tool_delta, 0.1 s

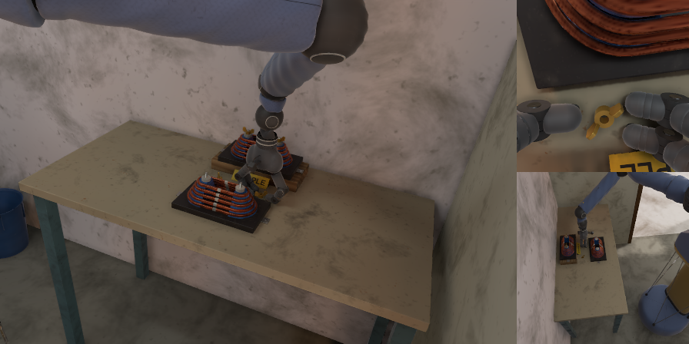R 67 700 1036, 0 100 1, -84 0 54, 35, tips 0 -29 158, 15 28 159, -15 28 160. Base. Camera 702, 4 51 86, 100 -9 0

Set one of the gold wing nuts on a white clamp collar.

R500499501500500500492t500504501i500496501m500496501
